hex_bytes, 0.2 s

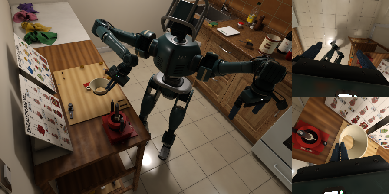R -128 724 771, -53 84 -13, -81 -46 36, 4. L 453 556 503, 1 100 0, -95 0 -32, 110. Base. Camera 989, 7 71 71, 99 -10 0

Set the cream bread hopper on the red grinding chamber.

98A6DE613847858742FFF800800800800800800000800800800
